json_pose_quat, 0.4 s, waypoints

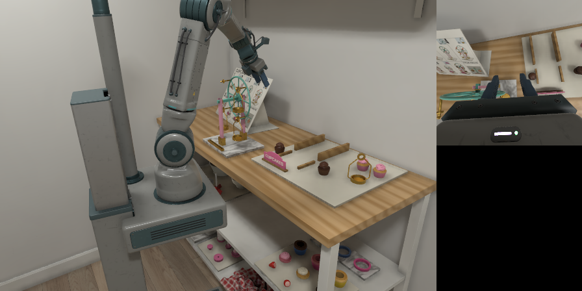R 509 307 1173, 53 22 -82, 18 -97 -14, 46. Base. Camera -108 -881 1464, 30 87 -39, 94 -35 -5
{"arm": {"position": [0.509, 0.307, 1.173], "rotation": [0.094, -0.952, -0.068, -0.283], "gripper": 0.046}, "base": [0.000, 0.000, 0.000]}

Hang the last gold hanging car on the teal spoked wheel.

{"arm": {"position": [0.629, 0.235, 1.146], "rotation": [0.141, -0.914, -0.075, -0.374]}}
